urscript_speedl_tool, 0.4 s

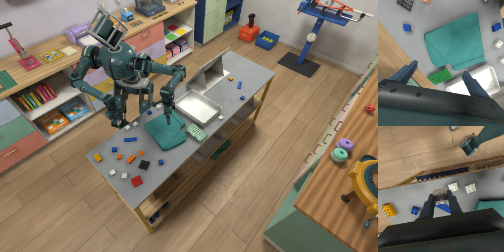R -510 1198 955, 1 100 -1, 65 0 76, 30. L -123 1048 878, 0 100 0, -5 0 100, 110. Base. Camera 2114, 1 80 60, 100 -1 0

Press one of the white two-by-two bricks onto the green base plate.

speedl(in_tool([0.000, 0.000, 0.000, 0.00, 0.00, 0.00]), a=5) # right
rq_move(203) # right
speedl(in_tool([-0.200, 0.040, 0.169, 0.00, 0.01, 0.80]), a=5) # left
rq_move(0) # left
set_base([0.000, 0.000, 0.000])
